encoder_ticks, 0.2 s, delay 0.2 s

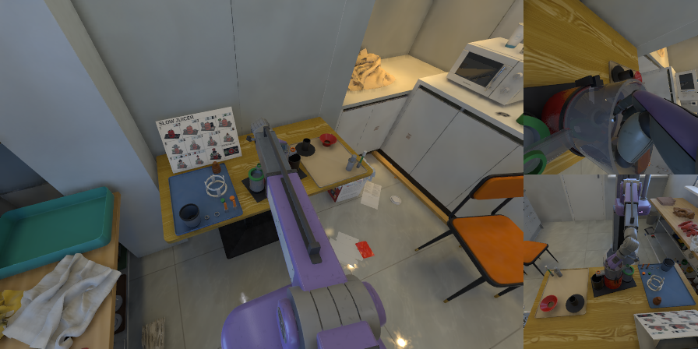R joints 9 84 218 -31 -80 36, 722 -201 907, -46 -8 -89, 61 -76 -24, 16, tips 3 25 120, 21 75 122, 6 37 87, -9 31 78, -18 32 70. Torso joints 694. Base. Head -20 49. Camera 30 143 1672, 62 -23 -75, -35 -94 0
2153,3001,218,1690,1139,2458,16,3,25,120,21,75,122,6,37,87,-9,31,78,-18,32,70,694,0,0,2048,1818,2603

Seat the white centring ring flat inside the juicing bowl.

2153,3004,218,1692,1137,2455,15,3,25,120,22,73,122,6,36,87,-9,31,78,-17,33,70,694,0,0,2048,1818,2604
